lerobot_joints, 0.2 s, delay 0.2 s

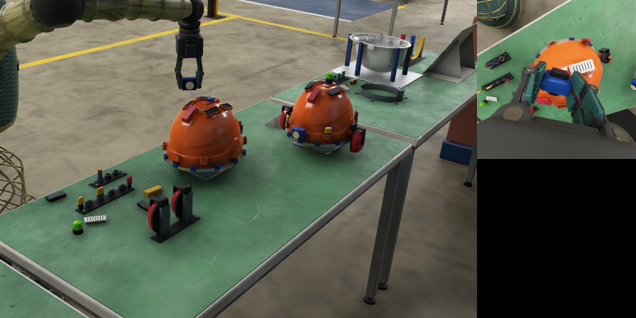R joints 136 54 45 104 -67 -79 -45, 716 -366 288, 1 1 -100, 99 -13 1, 47. Torso joints 586. Base. Camera 242 -2090 875, 32 84 -43, 94 -33 5
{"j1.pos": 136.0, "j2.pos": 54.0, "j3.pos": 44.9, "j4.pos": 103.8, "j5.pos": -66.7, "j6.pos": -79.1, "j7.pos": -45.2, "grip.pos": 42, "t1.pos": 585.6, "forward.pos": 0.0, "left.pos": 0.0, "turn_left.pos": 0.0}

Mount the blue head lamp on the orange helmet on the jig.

{"j1.pos": 144.9, "j2.pos": 65.3, "j3.pos": 36.7, "j4.pos": 108.8, "j5.pos": -71.2, "j6.pos": -82.5, "j7.pos": -18.9, "grip.pos": 33, "t1.pos": 585.9, "forward.pos": 0.0, "left.pos": 0.0, "turn_left.pos": 0.0}
